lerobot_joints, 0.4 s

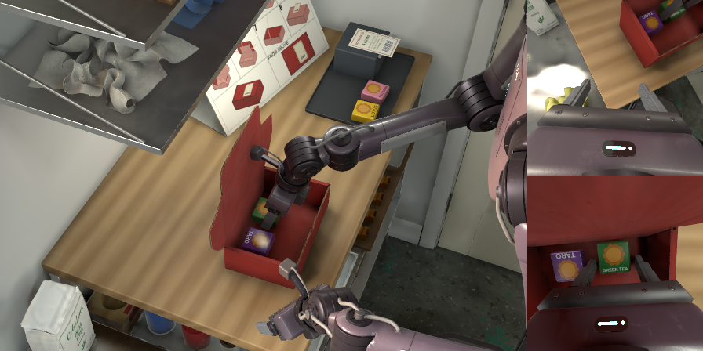R joints 14 3 -35 72 2 -67 34, 526 -51 848, 31 -3 -95, -2 -100 2, 70. L joints -24 23 6 109 -47 -37 22, 412 222 914, 48 -32 -82, -56 -83 -1, 89. Torso joints 906. Base. Camera 206 915 2135, 22 -62 -76, -94 -33 0
{"right_j1.pos": 14.0, "right_j2.pos": 3.2, "right_j3.pos": -35.4, "right_j4.pos": 71.6, "right_j5.pos": 2.4, "right_j6.pos": -67.4, "right_j7.pos": 34.2, "right_grip.pos": 64, "left_j1.pos": -23.5, "left_j2.pos": 22.6, "left_j3.pos": 5.8, "left_j4.pos": 109.5, "left_j5.pos": -46.9, "left_j6.pos": -37.4, "left_j7.pos": 21.6, "left_grip.pos": 81, "t1.pos": 906.2, "forward.pos": 0.0, "left.pos": 0.0, "turn_left.pos": 0.0}

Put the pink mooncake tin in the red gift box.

{"right_j1.pos": 11.8, "right_j2.pos": 5.8, "right_j3.pos": -35.9, "right_j4.pos": 81.6, "right_j5.pos": 3.3, "right_j6.pos": -73.4, "right_j7.pos": 34.1, "right_grip.pos": 64, "left_j1.pos": -23.6, "left_j2.pos": 22.6, "left_j3.pos": 5.8, "left_j4.pos": 109.6, "left_j5.pos": -46.9, "left_j6.pos": -37.5, "left_j7.pos": 21.6, "left_grip.pos": 81, "t1.pos": 906.2, "forward.pos": 0.0, "left.pos": 0.0, "turn_left.pos": 0.0}
